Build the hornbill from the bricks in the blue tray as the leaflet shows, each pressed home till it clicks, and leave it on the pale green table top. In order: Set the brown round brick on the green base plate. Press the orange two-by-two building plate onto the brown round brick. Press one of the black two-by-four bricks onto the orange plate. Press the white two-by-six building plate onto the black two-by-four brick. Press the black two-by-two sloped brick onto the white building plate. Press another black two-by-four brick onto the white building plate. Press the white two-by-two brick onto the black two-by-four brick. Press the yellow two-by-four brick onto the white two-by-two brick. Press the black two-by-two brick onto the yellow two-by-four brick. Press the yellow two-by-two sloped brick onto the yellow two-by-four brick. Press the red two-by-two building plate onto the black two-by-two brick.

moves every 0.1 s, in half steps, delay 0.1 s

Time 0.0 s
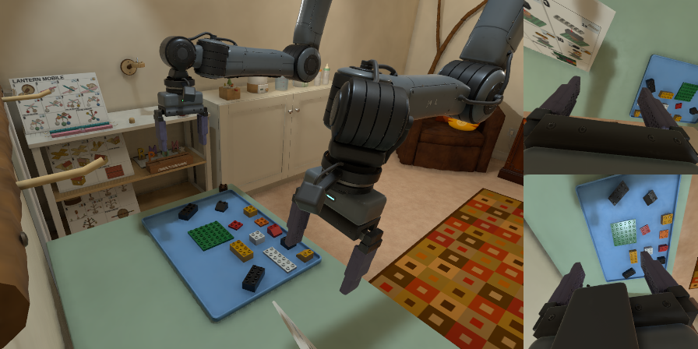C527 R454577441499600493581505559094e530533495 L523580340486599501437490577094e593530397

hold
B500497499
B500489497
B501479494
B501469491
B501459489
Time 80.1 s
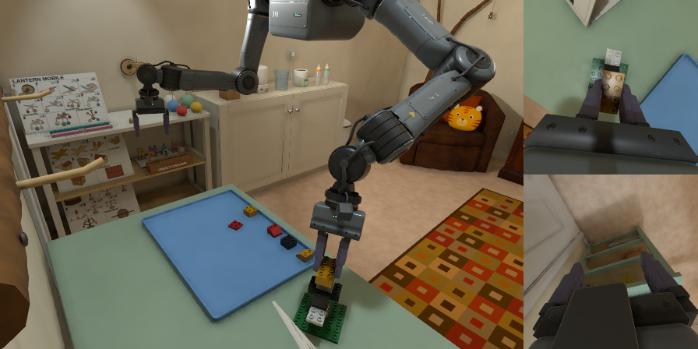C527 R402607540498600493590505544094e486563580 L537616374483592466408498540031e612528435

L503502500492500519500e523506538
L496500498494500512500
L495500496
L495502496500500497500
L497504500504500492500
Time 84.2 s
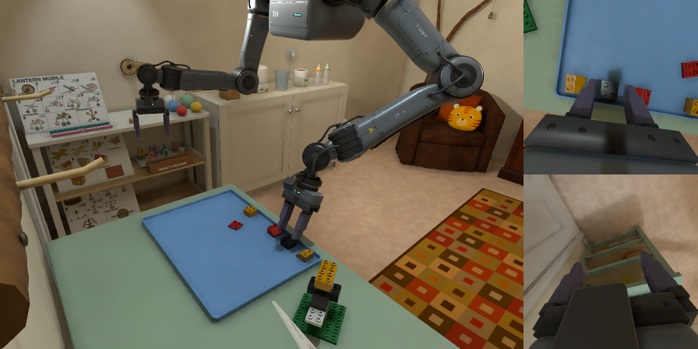C527 R402607540498600493590505544094e486563580 L522633428470592476438500578047e615535448

L500530500
L500524500
L500516500
L500508500
hold
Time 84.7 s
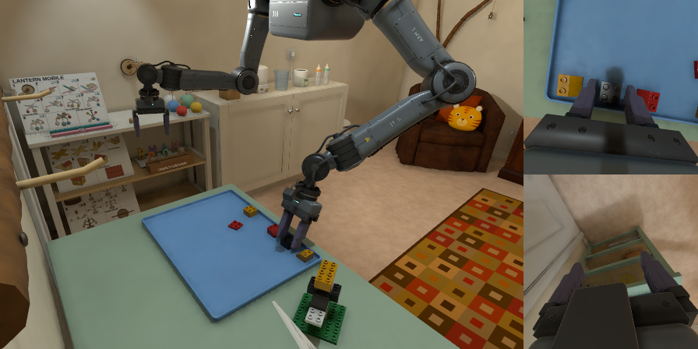C527 R402607540498600493590505544094e486563580 L522640428470592476438500578047e613538449

hold
L500500500500500500470
hold
hold
hold
hold
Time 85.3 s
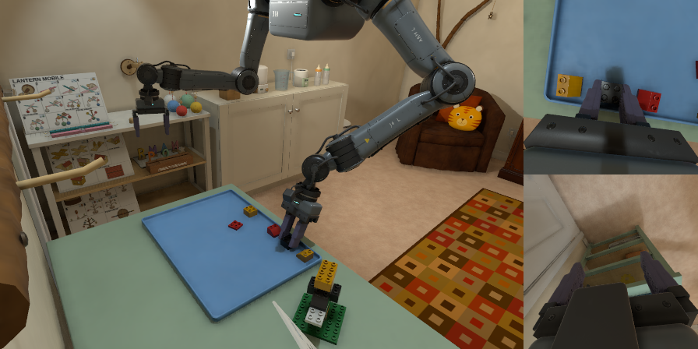C527 R402607540498600493590505544094e486563580 L522641428470592476438500578031e613538449

hold
L500496500
L500480497
L502460493500498500500e516484498
L506438478500494500500
L508424461500490500500
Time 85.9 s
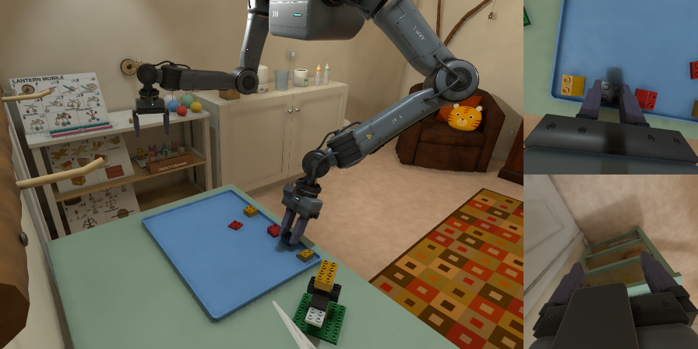C527 R402607540498600493590505544094e486563580 L522636428470592476437500578031e615536449

L512422439500486500500
L515428426500484500500e511474482
L518440417500480500500e504482485
L520450410500478500500e496488481
L520456403500478500500e488492474
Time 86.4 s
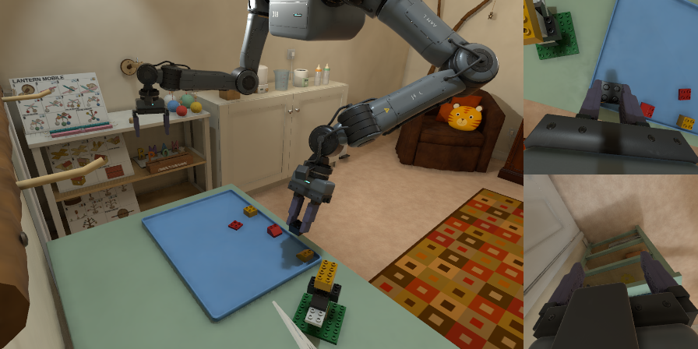C527 R402607540498600493590505544094e486563580 L526616411473592472427500568031e619528443

L520464400499476498500e483494470
L520472400500476500500e480496470
L522480399500476500500e477498470
L522492406502478499500e473502470
L519506418499480498500
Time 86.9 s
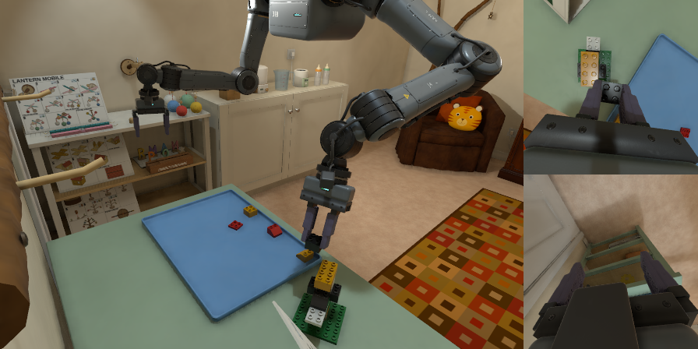C527 R402607540498600493590505544094e486563580 L532607383480592467414499550031e615526436

L512518446499486498500
L506526475
L501518492
hold
hold
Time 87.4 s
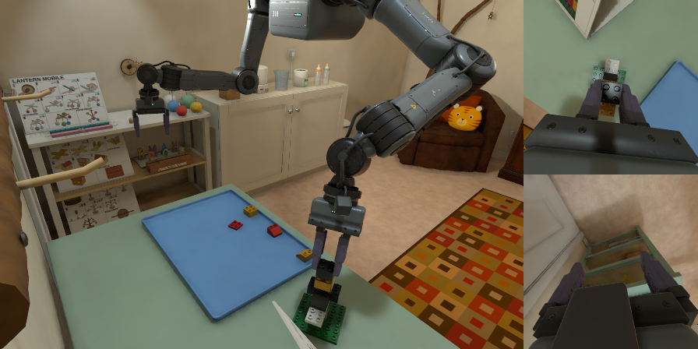C527 R402607540498600493590505544094e486562580 L535611370484592465409500541031e610528432

L500502503490498497500
L499504506480498493500
L498504507477500492500
L500500503481500494500
L500500497489500496500
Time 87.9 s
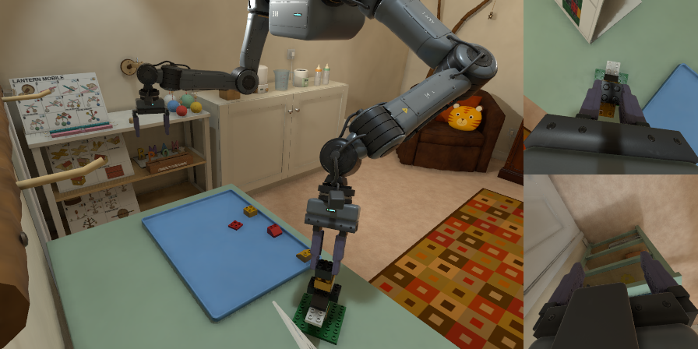C527 R402607540498600493590505544094e486562580 L534612371488588454409509540031e611527433

L504500495
L502502496503500500500
L502504499508500504500
L502508499519500508500
L502510499527500510500
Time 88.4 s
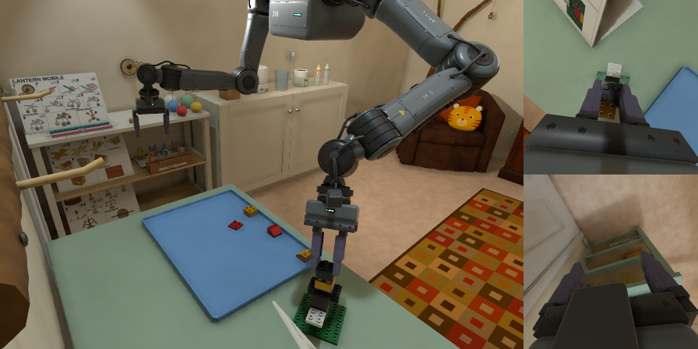C527 R402607540498600493590505544094e486562580 L535612370489587452409510540031e612527433

L502514503522500506500e486516501
L502518509
L503518510
hold
hold
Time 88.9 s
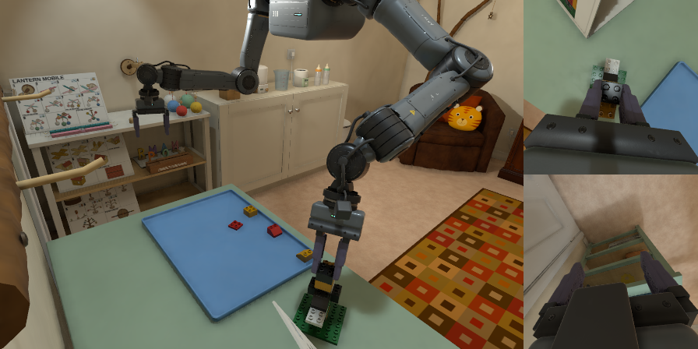C527 R402607540498600493590505544094e486562580 L535613370484592464408500540031e609529433

L501508504502500499510
L501502502500500500513
L500500500
hold
hold
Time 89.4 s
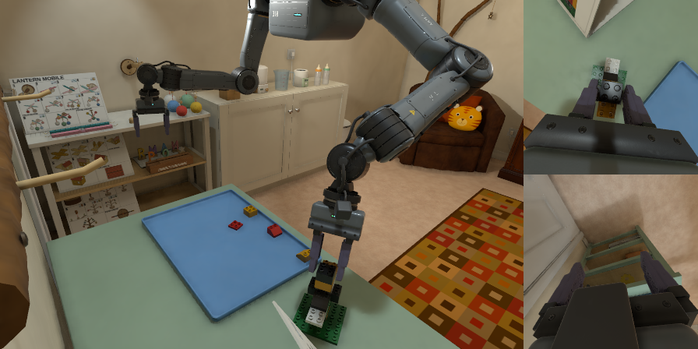C527 R402607540498600493590505544094e486562580 L535613370484592464408500540044e609529433

L500496500
L501486504500496500500
L500476513500492500500
L498478531500480500500
L499486548500466500503
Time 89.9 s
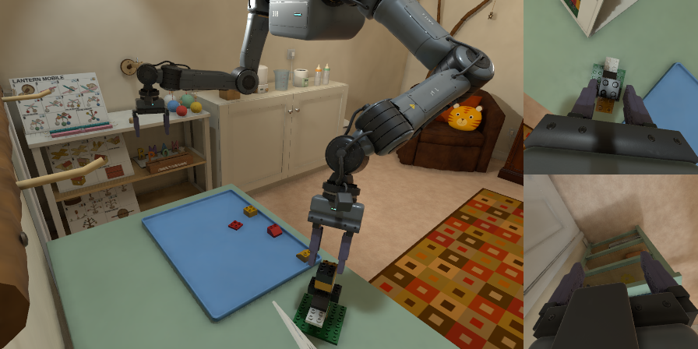C527 R402607540498600493590505544094e486562580 L535610372486592463406500535044e610529434

L497498562500456500500
L497504570500450500500
L498512574502448499500e463572558
L498518574502448499500e449580573
L495524574500450500500e443580590
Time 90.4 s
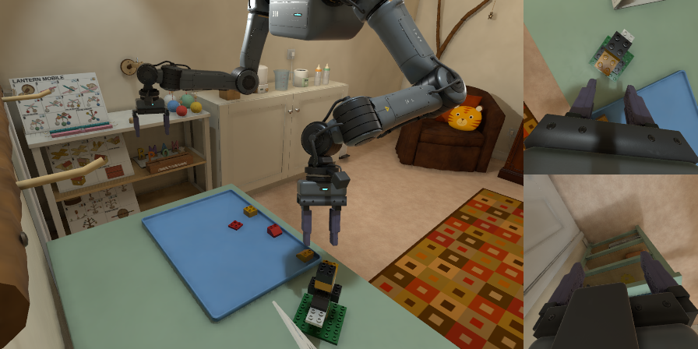C527 R402607540498600493590505544094e486562580 L535610390503592461400500491047e606541445

L496530575500450500500e445570601
L497540577502448499500e463544580
L496546575502450499500e482518543
L498556561500458500500e500500503
L501560544500468500500e506494478
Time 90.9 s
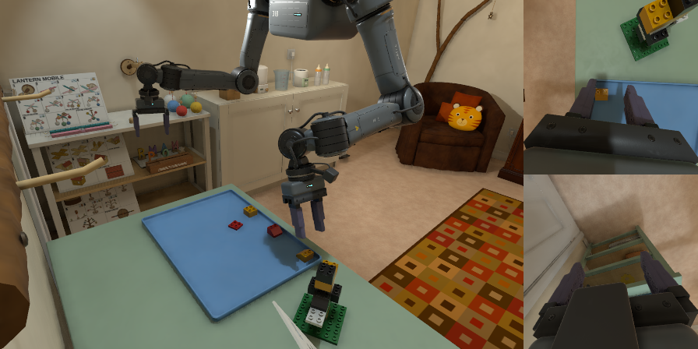C527 R402607540498600493590505544094e486562580 L533620411520592468416500446047e595556466

L499550526500482500500
L498536511
L500518503
hold
hold
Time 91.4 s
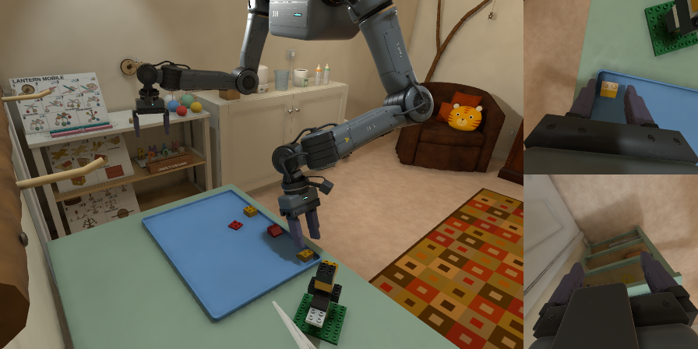C527 R402607540498600493590505544094e486562580 L534630416524592470423500437047e597553459

L500500500
L500502500
L500512500
L498522501500498500500
L499528498
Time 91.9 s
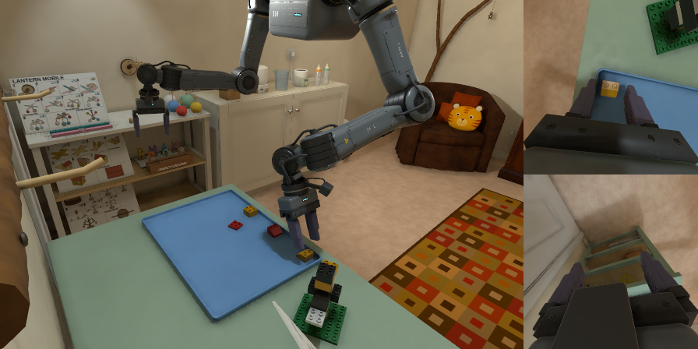C527 R402607540498600493590505544094e486562580 L534632416524592470423500437047e597553457

L499530498
L500524500
L500516500500500500470
L500508500
hold
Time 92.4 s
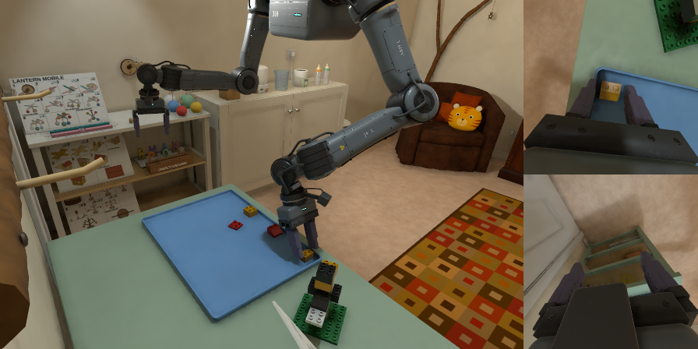C527 R402607540498600493590505544094e486562580 L533639416525592470423500436047e596551451

hold
hold
hold
L500498500
L500482500
L500460497500502500500
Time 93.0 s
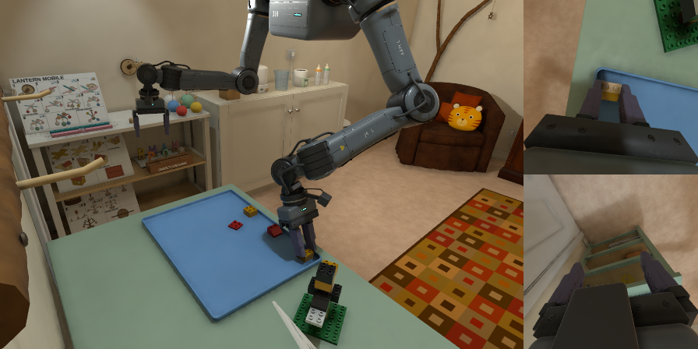C527 R402607540498600493590505544094e486562580 L534638416525592470423500436030e596551451

L500438487500512500500
L502422473500522500500
L508418454500534500500
L510422443499544498500
L509430436499550498500
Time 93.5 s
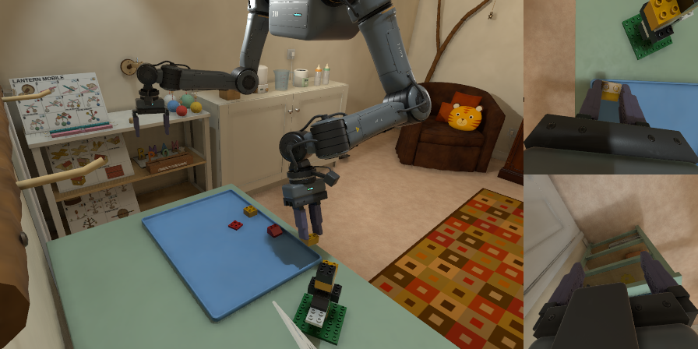C527 R402607540498600493590505544094e486562580 L534619408517593466411499454030e598554462

L508440434499554498500e509492486
L510452433500554500500e532468456
L510460433500554500500e553444433
L510466433500554500500e558432434
L508474437500554500500e549438449
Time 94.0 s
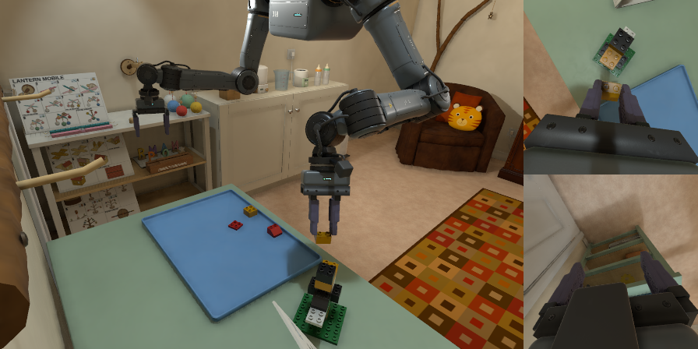C527 R402607540498600493590505544094e486563580 L537605390499592461400500504030e604548454

L505486446500548500500
L505496456500540500500
L503508470500526503500
L504516485500512503500
L502514496500504500500
